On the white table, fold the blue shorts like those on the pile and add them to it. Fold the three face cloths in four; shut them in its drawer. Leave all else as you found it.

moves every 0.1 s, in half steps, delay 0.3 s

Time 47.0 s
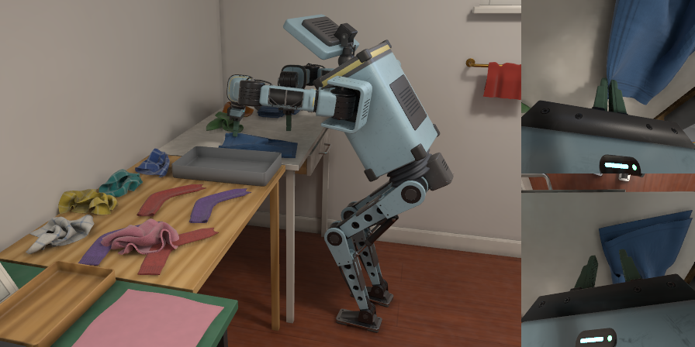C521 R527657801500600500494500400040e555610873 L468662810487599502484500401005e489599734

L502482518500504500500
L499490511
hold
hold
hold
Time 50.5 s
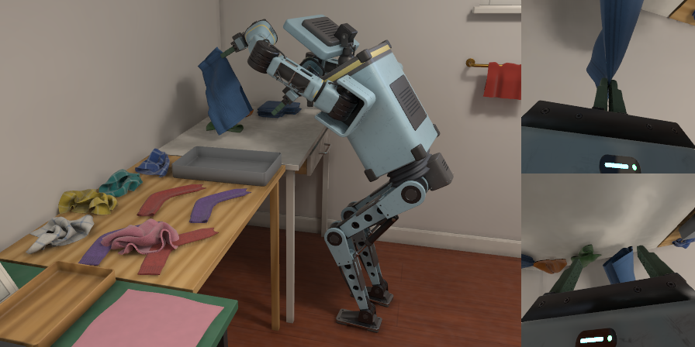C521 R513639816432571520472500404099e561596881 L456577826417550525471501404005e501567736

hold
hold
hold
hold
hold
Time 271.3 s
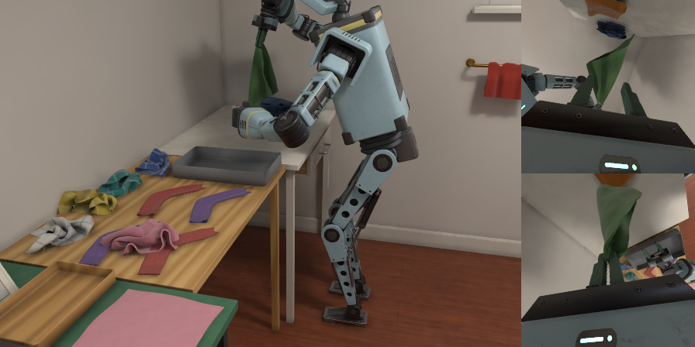C521 R494572841471594485573512433007e550558903 L487626782517507598401499517049e524617666

hold
hold
hold
hold
hold
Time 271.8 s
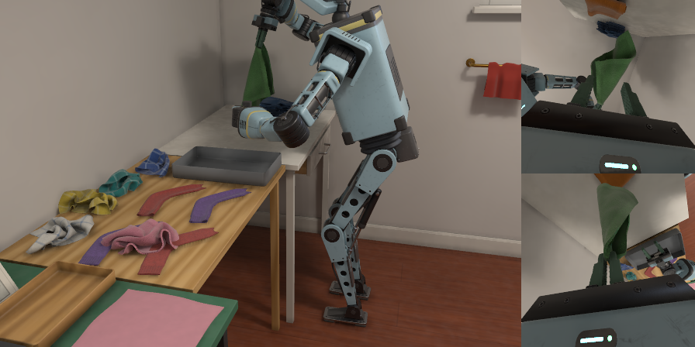C521 R494572841471594485573512433007e550558903 L487626782517507598401500517049e524617666

hold
hold
hold
hold
hold
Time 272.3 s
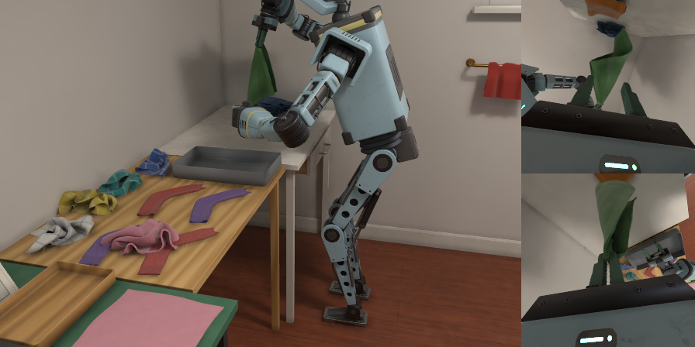C521 R494572841471594485573512433007e550558903 L487626782517507598401500517049e524617666

hold
hold
hold
hold
hold
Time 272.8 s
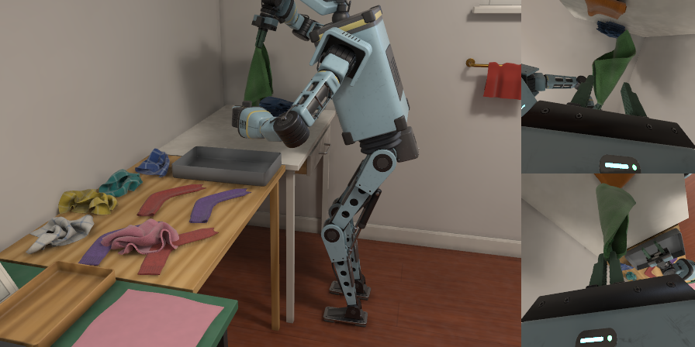C521 R494572841471594485573512433007e550558903 L487626782517507598401500517049e524617666

hold
hold
hold
hold
hold
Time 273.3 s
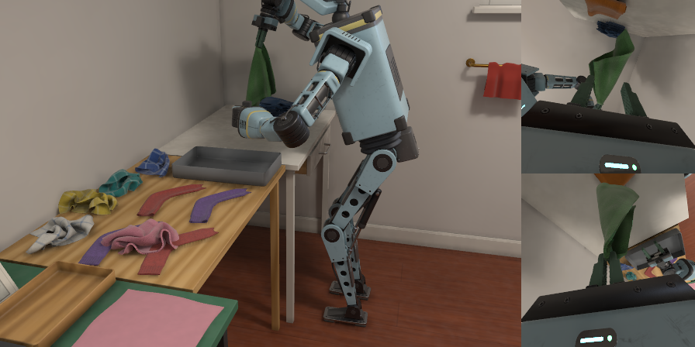C521 R494572841471594485573512433007e550558903 L487626782517507598401500517049e524617666

hold
hold
hold
hold
hold
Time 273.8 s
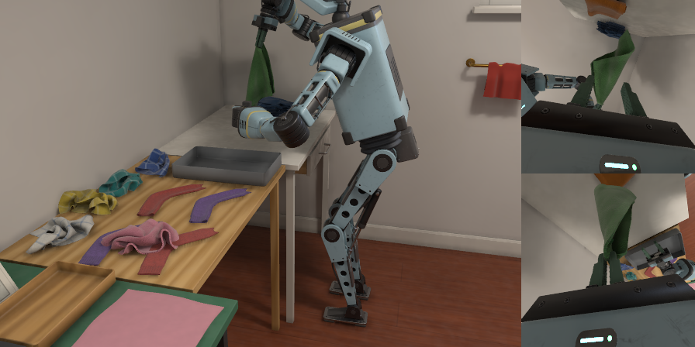C521 R494572841471594485573512433007e550558903 L487626782517507598401500517049e524617666

hold
hold
hold
hold
hold
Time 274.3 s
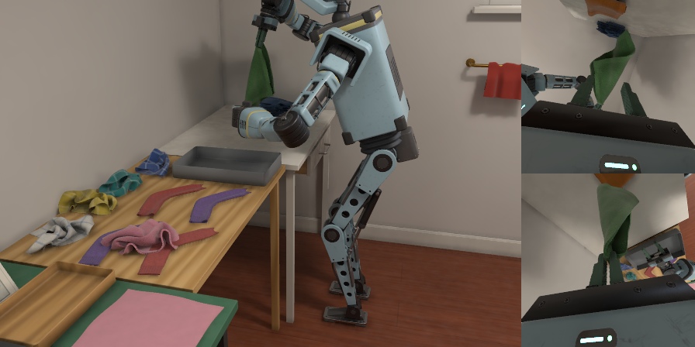C521 R494572841471594485573512433007e550558903 L487626782517507598401500517049e524617666

hold
hold
hold
hold
hold
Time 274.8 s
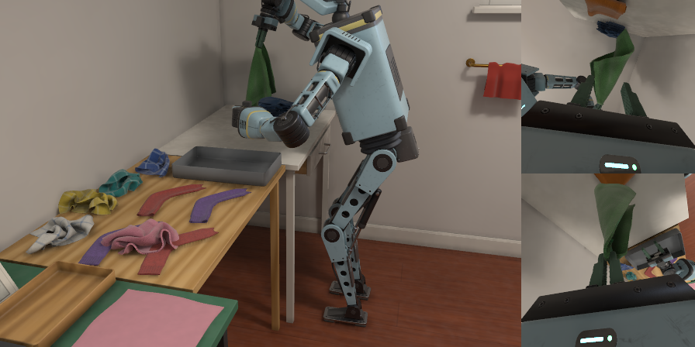C521 R494572841471594485573512433007e550558903 L487626782517507598401500517049e524617666

hold
hold
hold
hold
hold
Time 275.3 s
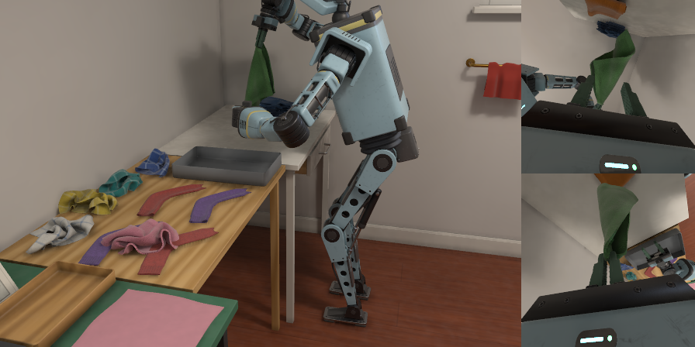C521 R494572841471594485573512433007e550558903 L487626782517507598401500517049e524617666

hold
hold
hold
hold
hold
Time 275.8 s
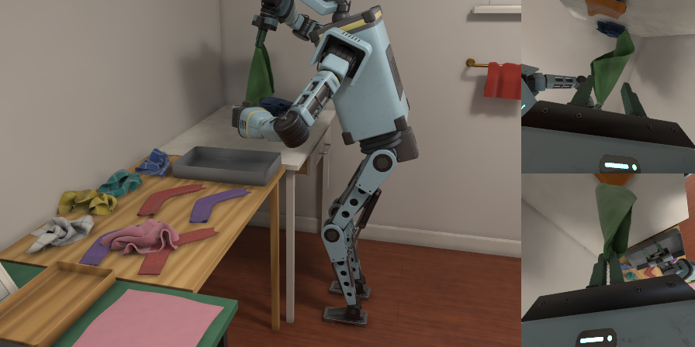C521 R494572841471594485573512433007e550558903 L487626782517507598401500517049e524617666

hold
hold
hold
hold
hold
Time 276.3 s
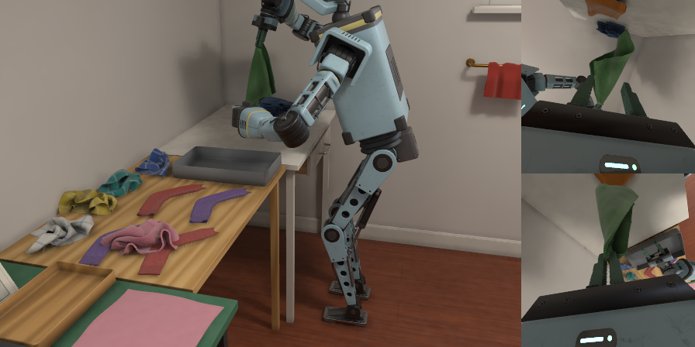C521 R494572841471594485573512433007e550558903 L487626782517507598401500517049e524617666

hold
hold
hold
hold
hold
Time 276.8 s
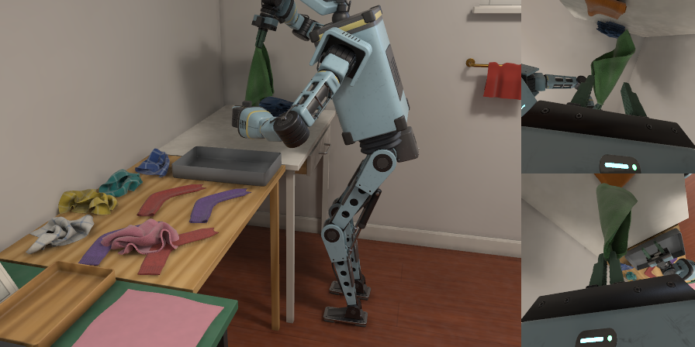C521 R494572841471594485573512433007e550558903 L487626782517507598401500517049e524617666

hold
hold
hold
R500500500500504500500
R499500498497510499500
R501498497497512499500
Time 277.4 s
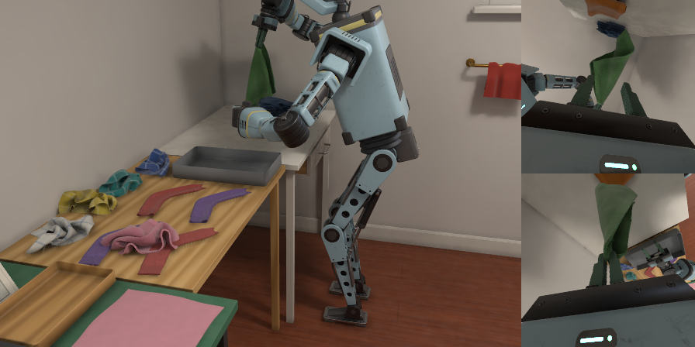C521 R494572841471594485573512433007e550558903 L487626782517507598401500517049e524617666

R502498499497512499500
R500500500496514499500
R500500500495516497500
R499500498495516497500
R499500498495516497500e503494501
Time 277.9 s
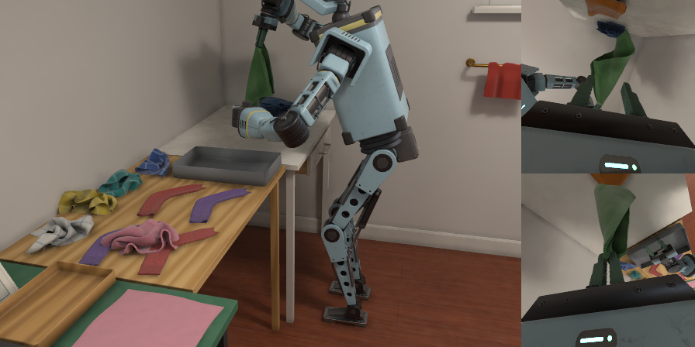C521 R494572841470594486566510426007e550558903 L487626782517507598401500517049e524617666

R502500499495516497500
R502498499496518499500
R499498498496518499500
R499498498495518497500
R500500500495520497500
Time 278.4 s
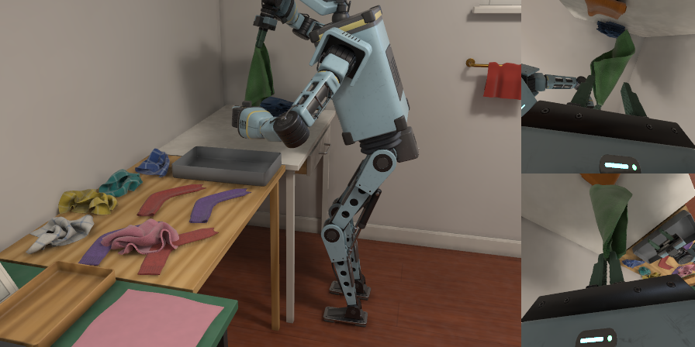C521 R495572840470594486554505416007e550557903 L487626782517507598401500517049e524617666

R502500499495520497500
R502500499495520497500
R499498498495520497500
R499498498495520497500
R500500500495520497500
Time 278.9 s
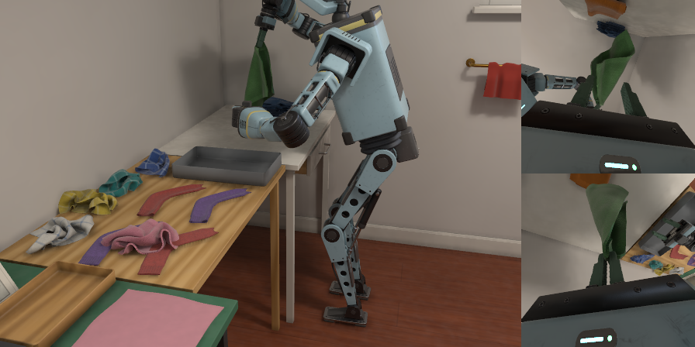C521 R495572840469594487537500407007e550557902 L487626782517507598401500517049e524617666

R502500499495522497500
R502500499493522498500
R499500498493522498500
R500500500495522497495
R500500500495520497500
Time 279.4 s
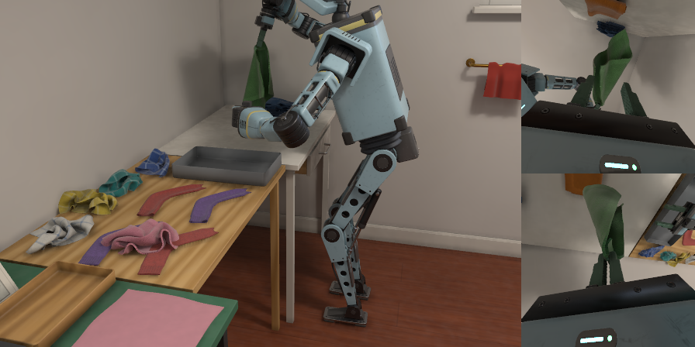C521 R495572840469595489518494402007e550556902 L487626782517507598401500517049e524617666

R499500498493520498500
R499500498491522499500
R499500498492522501500
R502500499492520501500e508496506
R502500499491520499500
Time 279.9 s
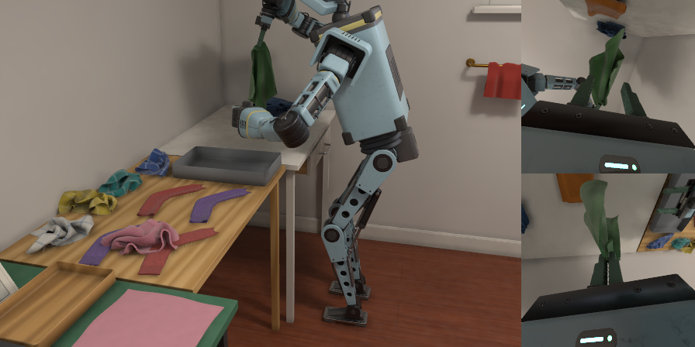C521 R495572839469594489498488401005e550556902 L487626782517507598401500517049e524617666

R499498498491522499500
R499500498491522499500
R499500498492520501500
R499500498492520501500
R500500500492520501500
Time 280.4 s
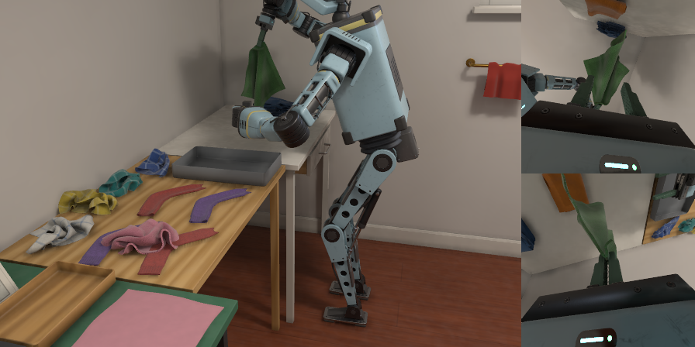C521 R495572839467594488478480405005e551555902 L487626782517507598401500517049e524617666

R500500500492520501500
R499500498492518501500
R499498498494518500500
R500498500493518498500
R500500500493518498500
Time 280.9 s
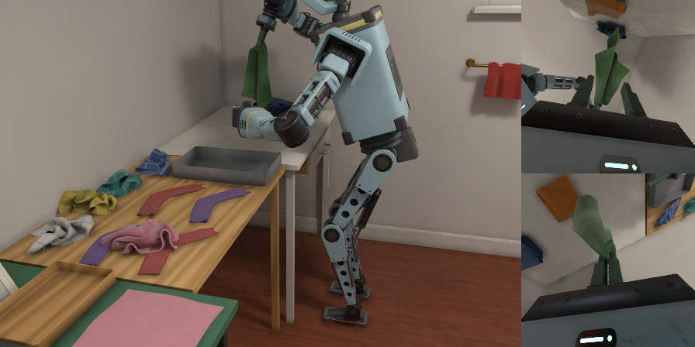C521 R495572839465593488460473412005e551556903 L487626782517507598401500517049e524617666

R498500501494518500500
R498500501494516500500
R500500500494516500500
R499500498494516500500
R499500498494514500500
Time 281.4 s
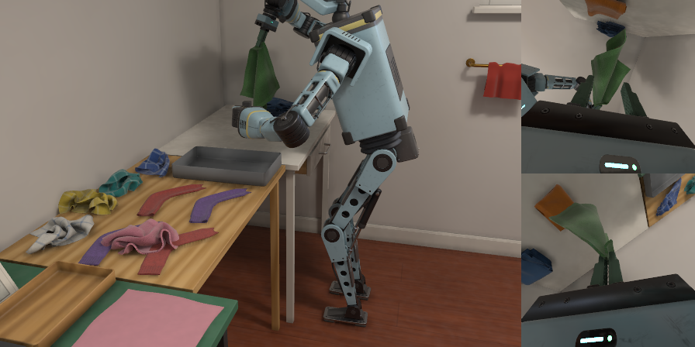C521 R494572839463592488446468422005e551556903 L487626782517507598401500517049e524617666

R500500500494514500500
R500500500496512499500
R500500500496510499500
R500500500498508501500
hold
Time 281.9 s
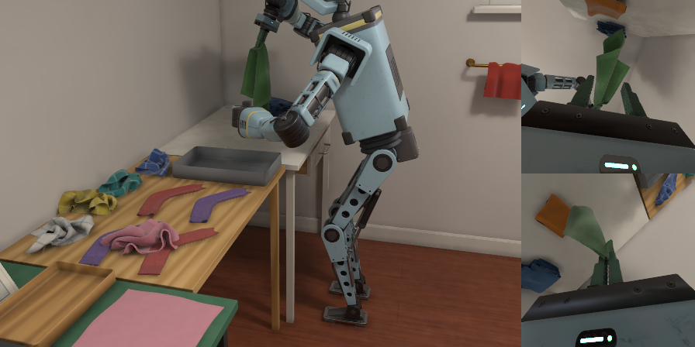C521 R494572838462592488436464432005e552556903 L487626782517507598401500517049e524617666

hold
hold
hold
hold
hold
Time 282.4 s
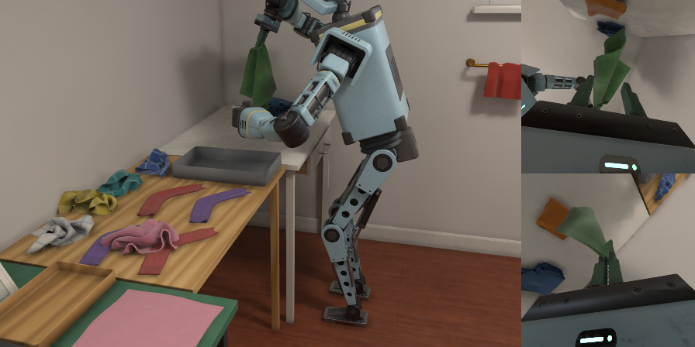C521 R494572838461591489434463435005e552556903 L487626782517507598401500517049e524617666

hold
hold
hold
hold
hold
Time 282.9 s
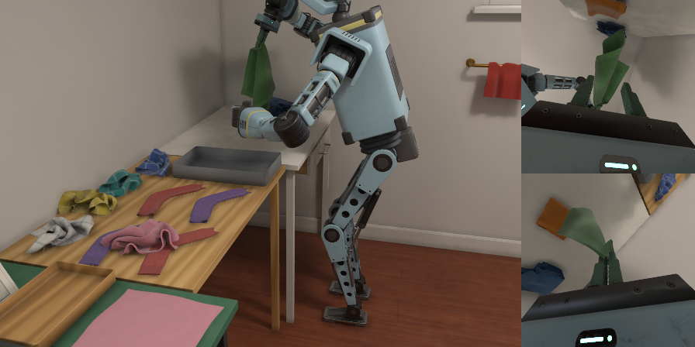C521 R494572838461591489434463435005e552556903 L487626782517507598401500517049e524617666

hold
hold
hold
hold
hold
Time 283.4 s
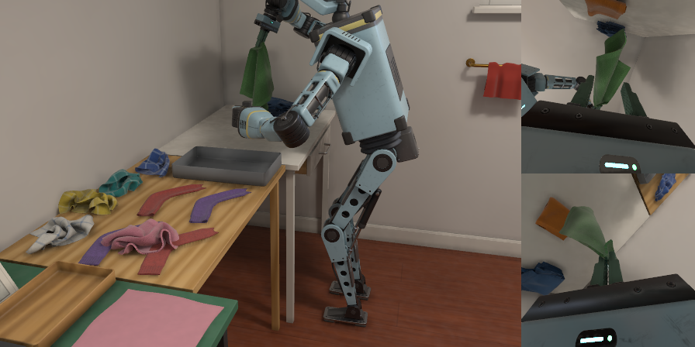C521 R494572838461591489434463435005e552556903 L487626782517507598401500517049e524617666

hold
hold
hold
hold
hold
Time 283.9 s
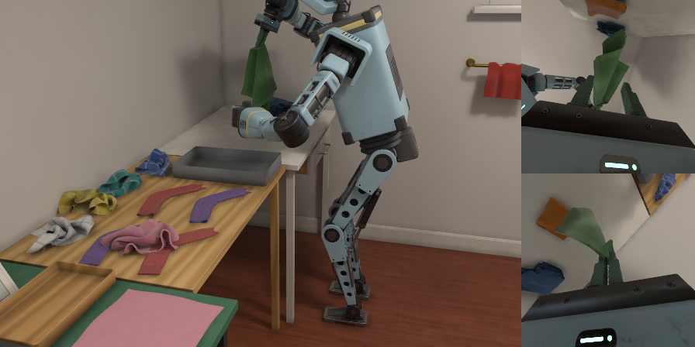C521 R494572838461591489434463435005e552556903 L487626782517507598401500517049e524617666

hold
hold
hold
hold
hold
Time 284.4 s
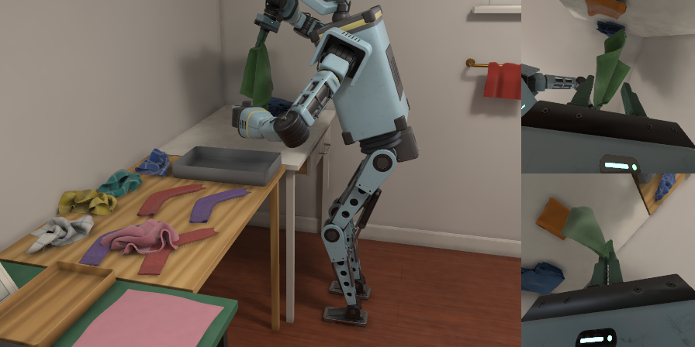C521 R494572838461591489434463435005e552556903 L487626782517507598401500517049e524617666

hold
hold
hold
hold
hold
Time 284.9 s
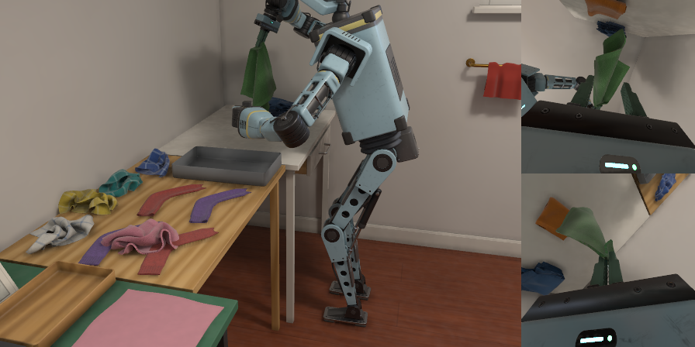C521 R494572838461591489434463435005e552556903 L487626782517507598401500517049e524617666

hold
hold
hold
hold
hold
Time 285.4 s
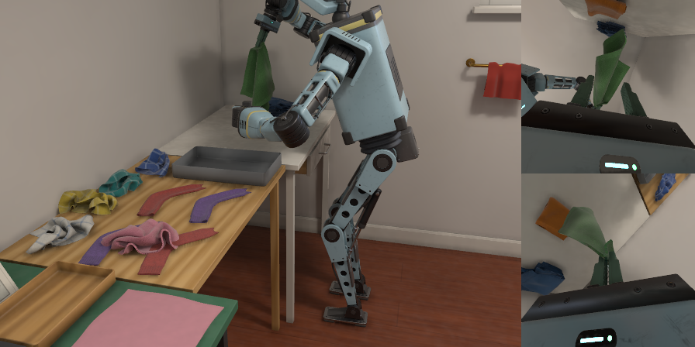C521 R494572838461591489434463435005e552556903 L487626782517507598401500517049e524617666

hold
hold
R500500500498494501500 L501500504
R500500500498490501500 L500498506
R501500502500488500500 L501498508
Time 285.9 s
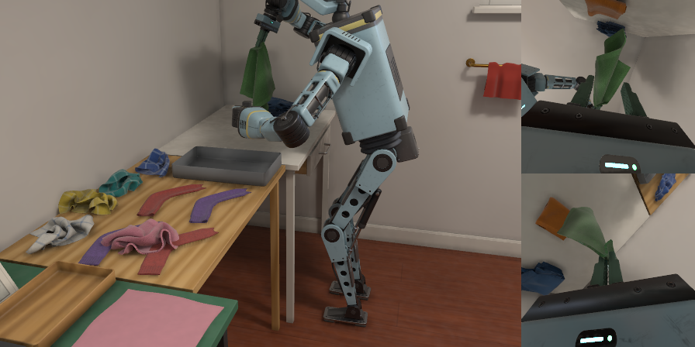C521 R494572838461591489434463435005e552556903 L487626782517507598401500517049e524617666

R500500500500486500500 L501498508500502500500
R502500499500484500500 L501500508
R502500499500482500500 L500500506e491498505
R500500500500482500500e506500504 L501498508500502500500e491498505
R501500502500482500500 L499498509e492500507
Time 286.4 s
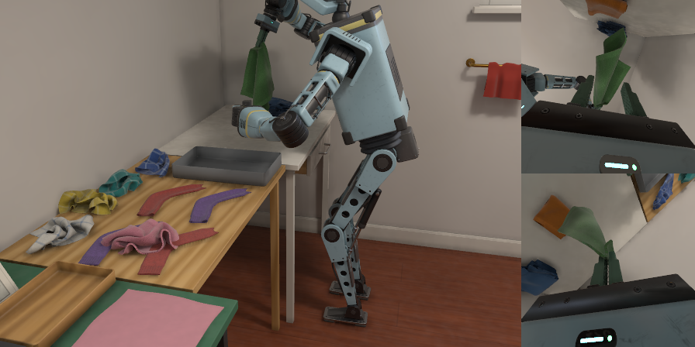C521 R495572838463591483442463427005e552557904 L488626784518507598402500518049e523617667

R501500502500480500500 L499498509502502499500
R501502502500480500500 L499498509
R502500499500480500500 L499498511500502500500
R502498499500480500500 L501498510
R501500502500478500500 L501498510500502500500
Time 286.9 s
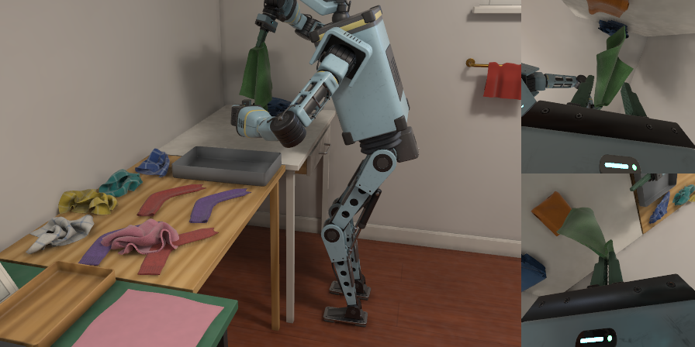C521 R495572839466591477456463418005e553559906 L487625787519506598402500519049e521618669

R503502501500478500500 L502498512
R503502501501478502500 L500498513502502499500
R503500501501476502500 L499498511502502499503
R503500501500476500500 L499498511500502500500
R500500500500478500500 L501498510
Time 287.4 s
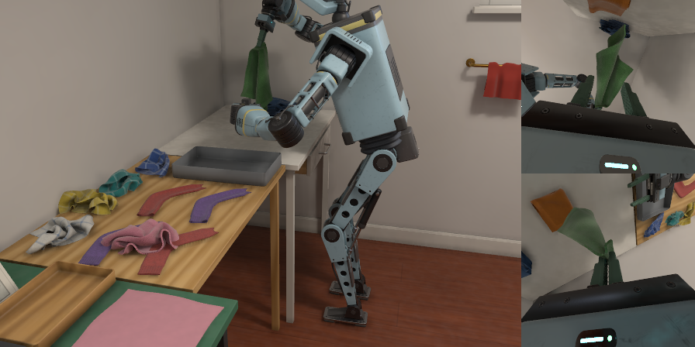C521 R495572839471591471473463411005e554561906 L488625790521506598402500521049e519619672

R500500500500476500500 L501498510500502500500
R503500501500476500500 L500498513
R503500503500476500500 L500498513500502500500
R503500503500476500500 L500498513
R503500501500476500500 L499498511502502499500
